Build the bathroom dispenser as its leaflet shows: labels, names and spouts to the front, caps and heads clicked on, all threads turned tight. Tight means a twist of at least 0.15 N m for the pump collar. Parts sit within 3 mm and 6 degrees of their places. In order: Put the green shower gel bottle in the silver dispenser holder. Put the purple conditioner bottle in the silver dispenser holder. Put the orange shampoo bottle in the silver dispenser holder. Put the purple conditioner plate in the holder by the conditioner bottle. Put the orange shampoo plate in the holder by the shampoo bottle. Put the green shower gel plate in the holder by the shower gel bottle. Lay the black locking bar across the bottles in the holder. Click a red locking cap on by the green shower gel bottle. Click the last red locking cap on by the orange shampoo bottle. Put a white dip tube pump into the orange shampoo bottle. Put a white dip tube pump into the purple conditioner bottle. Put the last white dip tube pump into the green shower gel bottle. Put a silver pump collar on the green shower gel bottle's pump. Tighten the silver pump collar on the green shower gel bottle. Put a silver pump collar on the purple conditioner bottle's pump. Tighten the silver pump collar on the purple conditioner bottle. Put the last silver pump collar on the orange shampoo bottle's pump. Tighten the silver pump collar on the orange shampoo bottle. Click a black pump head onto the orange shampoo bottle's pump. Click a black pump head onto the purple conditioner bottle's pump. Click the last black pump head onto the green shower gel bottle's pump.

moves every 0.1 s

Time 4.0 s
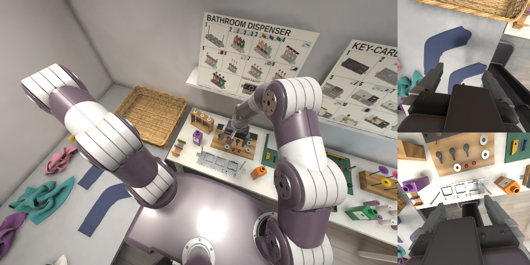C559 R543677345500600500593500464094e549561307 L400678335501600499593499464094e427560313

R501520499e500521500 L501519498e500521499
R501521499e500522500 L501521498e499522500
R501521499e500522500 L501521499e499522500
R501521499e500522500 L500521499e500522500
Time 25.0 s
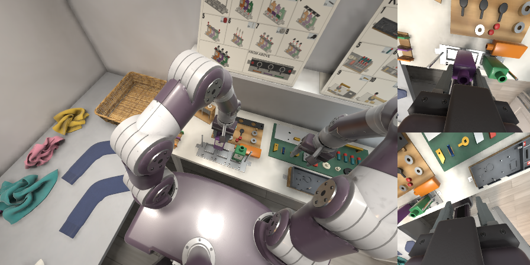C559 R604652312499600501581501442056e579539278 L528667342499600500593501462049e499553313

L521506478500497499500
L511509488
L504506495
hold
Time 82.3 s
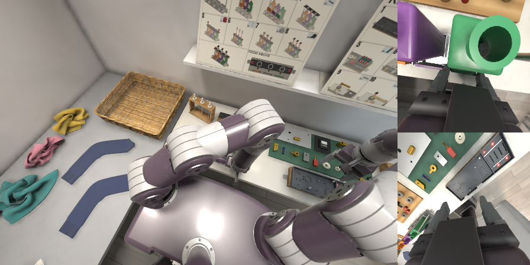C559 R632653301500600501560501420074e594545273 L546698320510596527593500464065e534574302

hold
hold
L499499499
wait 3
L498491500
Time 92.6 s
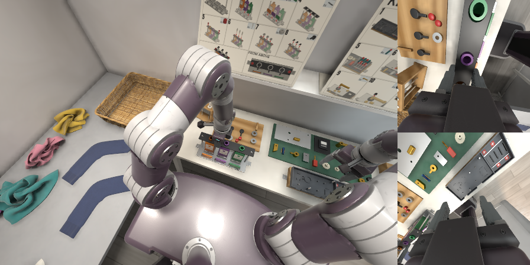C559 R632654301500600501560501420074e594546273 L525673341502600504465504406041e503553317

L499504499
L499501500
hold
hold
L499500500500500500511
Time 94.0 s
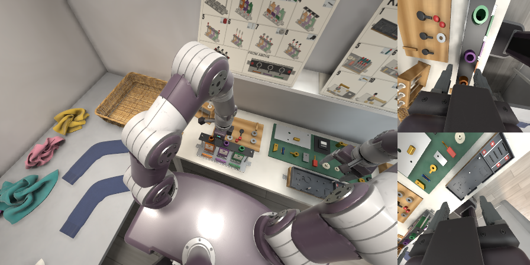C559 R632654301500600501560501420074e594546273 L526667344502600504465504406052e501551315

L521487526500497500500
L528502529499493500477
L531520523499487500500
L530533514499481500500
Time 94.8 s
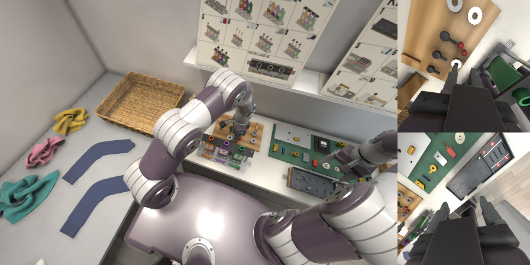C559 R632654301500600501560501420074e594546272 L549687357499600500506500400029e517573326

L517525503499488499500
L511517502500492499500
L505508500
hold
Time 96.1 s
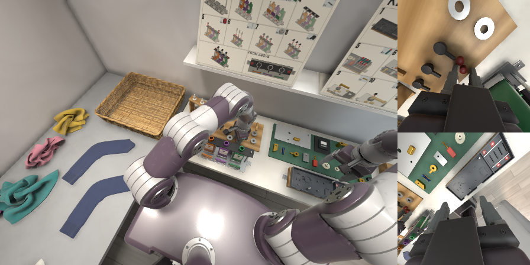C559 R632654301500600501560501420074e594546272 L554701357500600499515499401029e523588329

L498504499
L499501499
hold
L499499500500500500479
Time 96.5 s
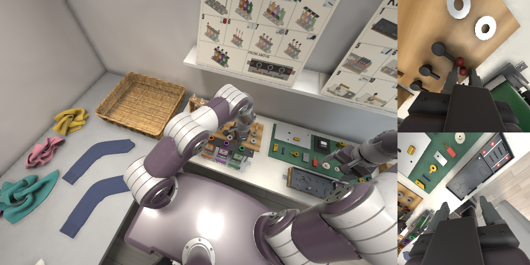C559 R632654301500600501560501420074e594546272 L554702357500600500516500401029e523589329

hold
hold
hold
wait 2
L499492499
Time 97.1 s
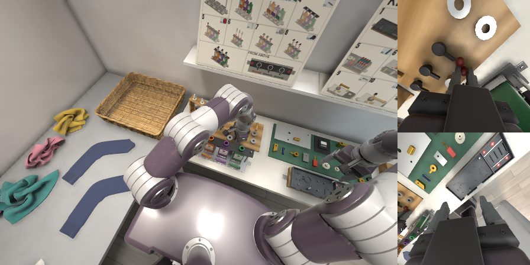C559 R632654301500600501560501420074e594546272 L553702358500600499516500401016e523589329

L499483499
L499471500
L499462499500499500500
L501456492
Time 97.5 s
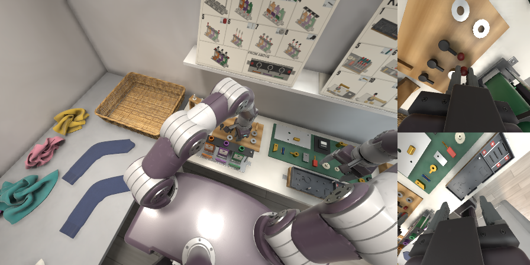C559 R632654301500600501560501420074e594546272 L553692357500600500516500401016e521581327

L503454483500497500500
L505458472499493500500
L507465464499488500500
L508470459499486501500
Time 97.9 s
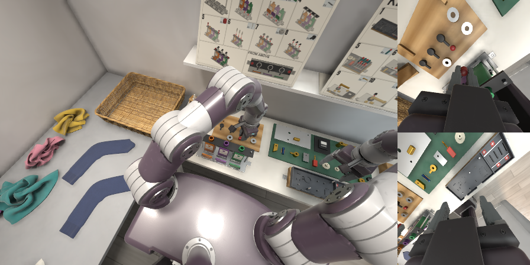C559 R632654301500600501560501420074e594546272 L556675347501600500526500403016e519566318

L508473457499487501500
L508477459499487500500
L507482463499488500500
L505492473499492500500
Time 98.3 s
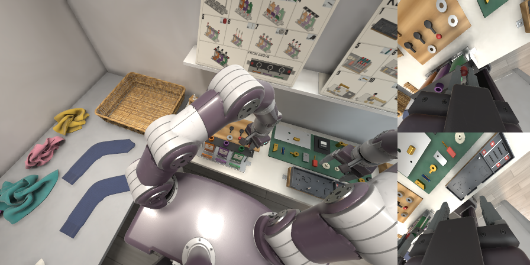C559 R632654301500600501560501420074e594546273 L560665331500600500543500410016e518557308

L502500483
L501503493
L499501498
hold
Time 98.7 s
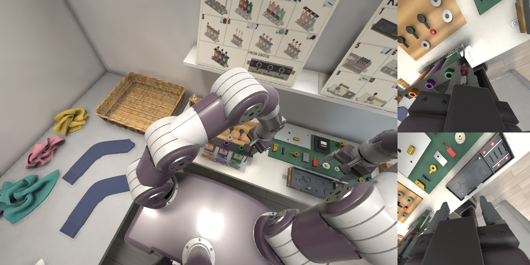C559 R632654301500600501560501420074e594546273 L561666327500600500546500411016e519557305

hold
L499499499
hold
hold
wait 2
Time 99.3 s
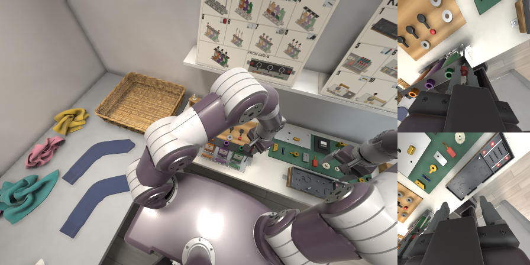C559 R632654301500600501560501420074e594546273 L561666327500600500546500411016e519557305

L499505500
L499510500
L499512500
L499510499
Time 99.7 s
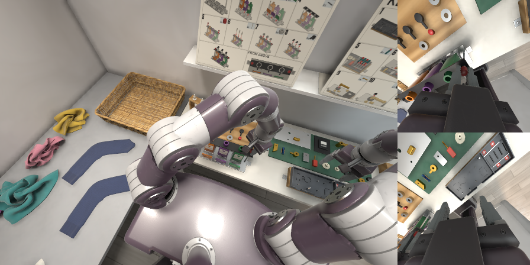C559 R632654301500600501560501420074e594546273 L561670327499600500546500411016e521560306

hold
hold
hold
L499502500
L499505500
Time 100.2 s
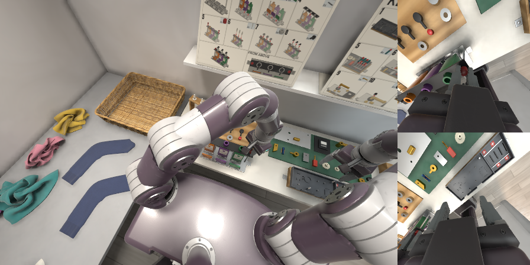C559 R632654301500600501560501420074e594546273 L561671327500600500546500411016e522561307

L499506499
L499506499
L499507499
L499505499
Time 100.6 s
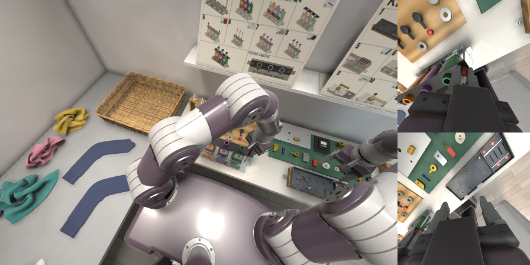C559 R632654301500600501560501420074e594546273 L561672327500600500546500411016e523561307

L499502499
L499498499
L499497499
hold
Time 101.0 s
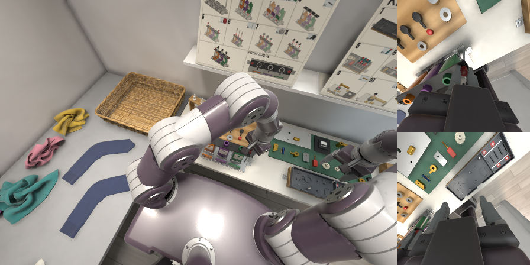C559 R632654301500600501560501420074e594546273 L561672327499600500546500411016e522561306

hold
L499497499500500500512
hold
hold
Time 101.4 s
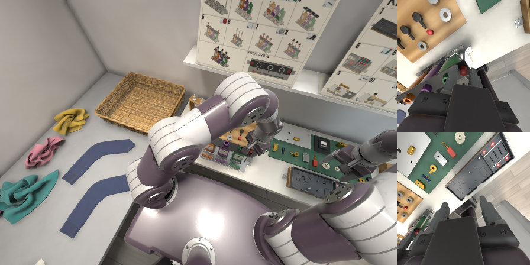C559 R632654301500600501560501420074e594546273 L561671327500600500546500411028e522561306

hold
hold
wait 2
L499491500
L498483501
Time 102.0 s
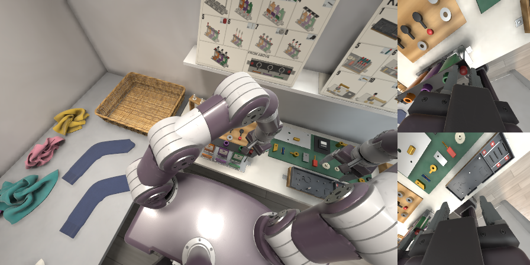C559 R632654301500600501560501420074e594546273 L561670327499600500546500411028e521560306

L497479506500497500500
L494483514500491500507
L491494526500476500500
L488507536500461500500
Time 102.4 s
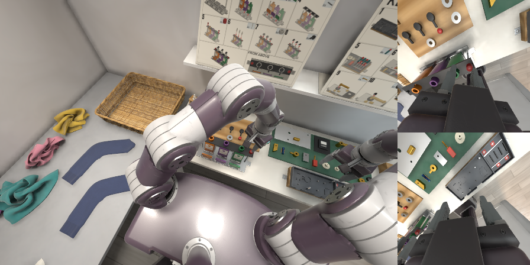C559 R632654301500600501560501420074e594546273 L559664333500600500560500420035e518557309

L488520541500457500500
L491528542500461500500
L497536538501476500500
L503541533501491499500
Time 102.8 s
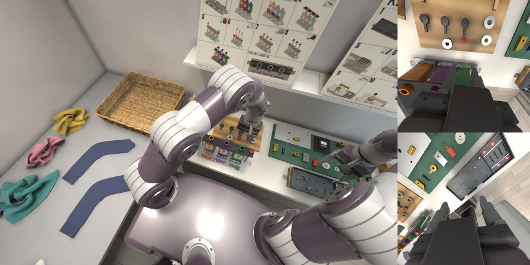C559 R632654301500600501560501420074e594546272 L556675350499600499592500460035e519568320

L506541527
L507538523
L505529517
L503519511
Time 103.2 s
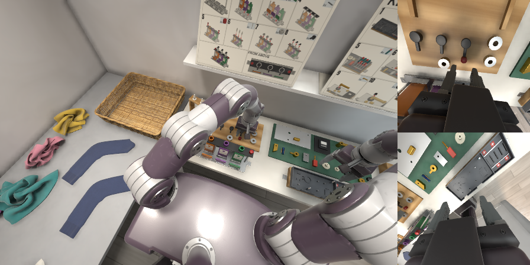C559 R632654301500600501560501420074e593546272 L558691360500600499592500461035e522584328

L501509505
L500502501501500500500
hold
hold
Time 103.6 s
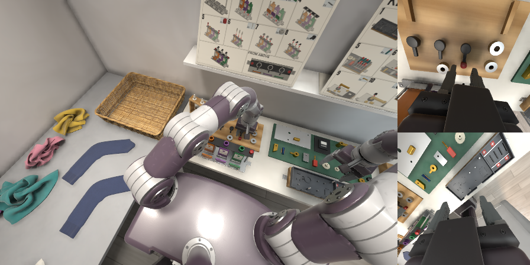C559 R632654301500600501560501420074e594546272 L559693361499600499592500461035e523586329

hold
L499506500
L499512500
L499516499
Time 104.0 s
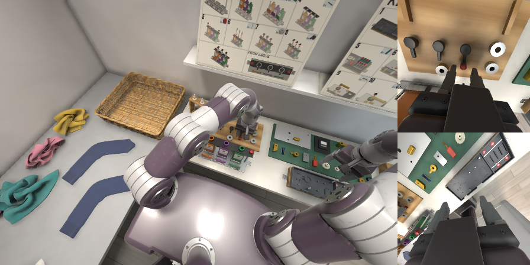C559 R632654301500600501560501420074e594546272 L559696361499600499592500461035e524589329

L499516499
L499514500501500500500
L498510500
L498505499
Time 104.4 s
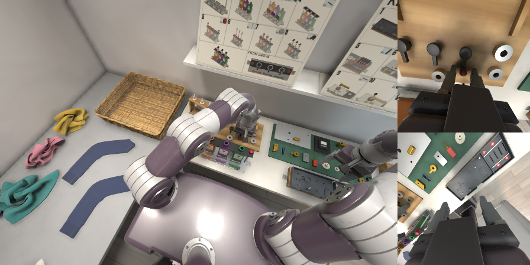C559 R632654301500600501560501420074e593546272 L559702361499600500592501461035e524594330

hold
hold
L499499500500500500472
hold
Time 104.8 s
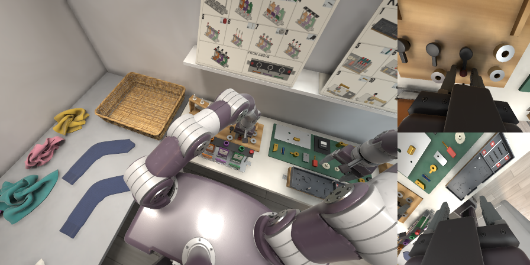C559 R632654301500600501560501420074e594546272 L559702361499600500592501461021e525594330

hold
L499499499
hold
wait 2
L498491500
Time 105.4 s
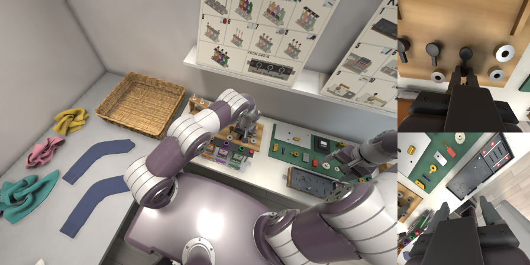C559 R632654301500600501560501420074e594546272 L559702361499600500592501461017e525594330

L495483500
L481477502
L467475504500501500500
L457472507499502500500
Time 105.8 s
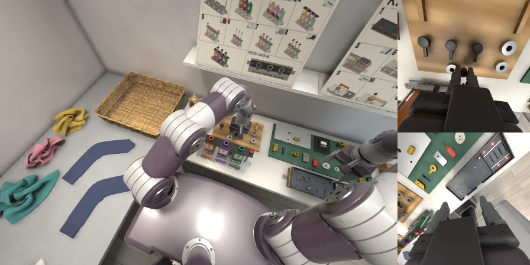C559 R632654301500600501560501420074e593546272 L550693363500600501592500460017e520584330

L453471507499502501500
L452471504499502501500
L452470499500502501500
L453470492500502501500
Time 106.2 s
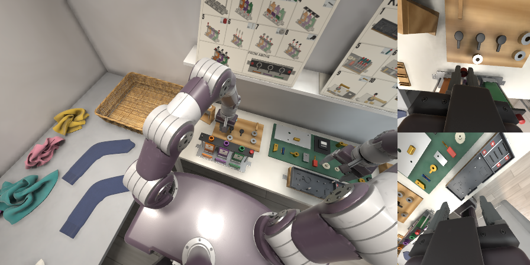C559 R632654301500600501560501420074e594546272 L531681363500600500590500457017e508569331

L455470486
L456470479499502501500
L458472475499502501500
L461474475499502501500
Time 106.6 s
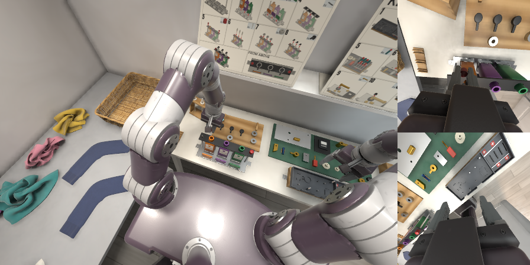C559 R632654301500600501560501420074e594546272 L514669355500600501589500455017e496554324

L465479476499502501500
L475490482
L484499489
L492503495
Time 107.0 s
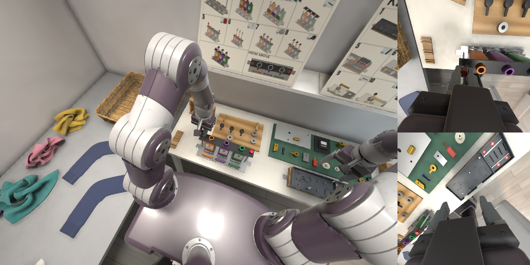C559 R632654301500600501560501420074e594546273 L505665349500600500589500454017e489548319

L497501498
hold
hold
hold
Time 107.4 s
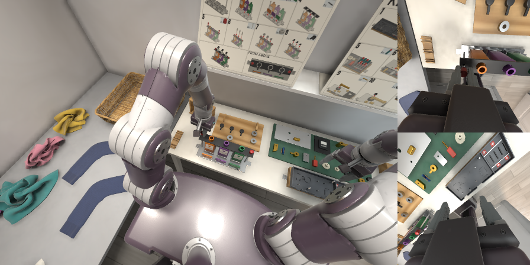C559 R632654301500600501560501420074e594546273 L505666348499600500589500454017e489548318

hold
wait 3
L499505499
L499511498
L499512498500500499500
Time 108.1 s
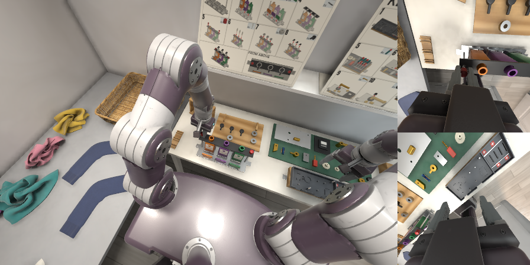C559 R632654301500600501560501420074e594546273 L505668348499600499589500454017e490549320

L499510499
hold
hold
L499499499
hold
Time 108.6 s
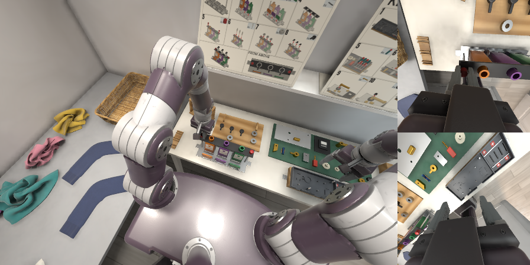C559 R632654301500600501560501420074e594546272 L505671348500600500589500454017e490551321

L499500499
L499502499
L499505499
L499506499
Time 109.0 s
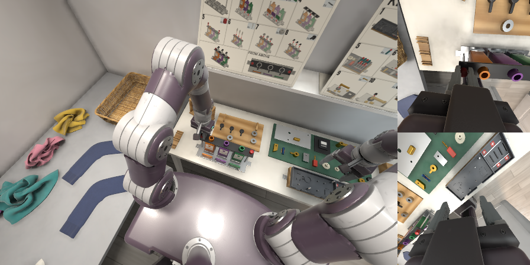C559 R632654301500600501560501420074e594546273 L505672348500600500589500454017e491552322

L499506499
hold
L499505499
L499501499
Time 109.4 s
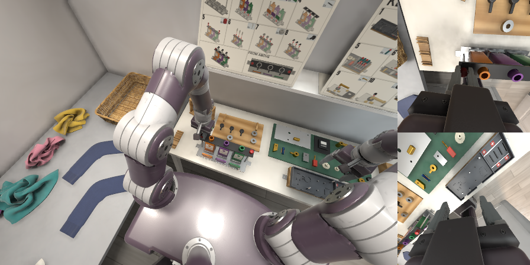C559 R632654301500600501560501420074e594546273 L505672349500600500589500454017e491552323

L499497499
hold
L499496499
hold
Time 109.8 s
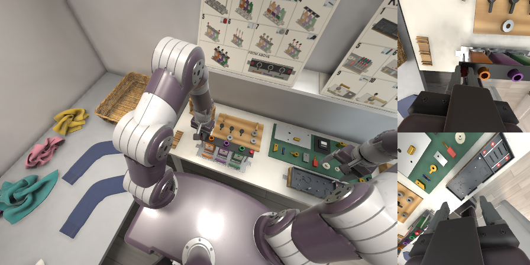C559 R632654301500600501560501420074e594546272 L505672348500600500589500454017e491552322

hold
L499496499500500500512
hold
hold
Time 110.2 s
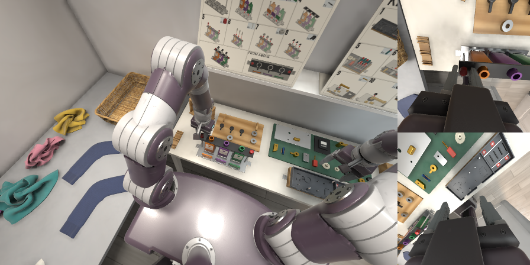C559 R632654301500600501560501420074e594546273 L505671348500600500589500454029e490551322

hold
hold
hold
hold
hold
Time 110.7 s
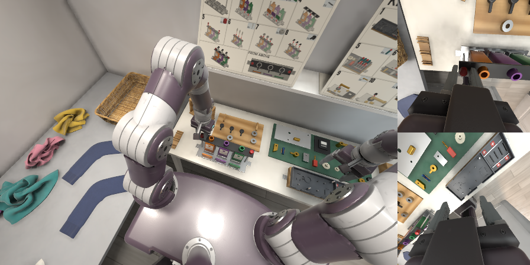C559 R632654301500600501560501420074e594546272 L505671348500600499589500454029e490551322

L499491499
L500483502501500500500
L504482518504499498500
L508487536506498496503
